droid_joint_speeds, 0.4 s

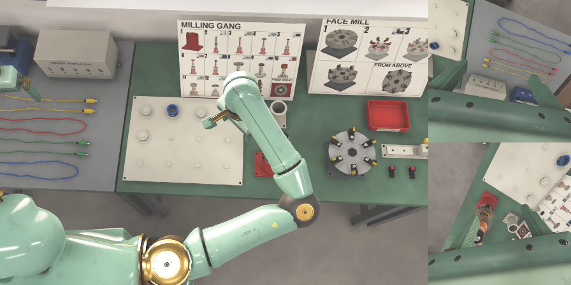R joints 107 76 -77 107 157 -145 141, 397 -420 340, 1 0 -100, 77 64 1, 76. L joints 135 28 -110 85 162 -116 90, 481 156 415, 0 0 -100, 0 100 0, 110. Torso joints 359. Base. Camera 11 -350 1301, 34 0 -94, -5 -100 -1

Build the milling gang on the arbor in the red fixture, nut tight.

done
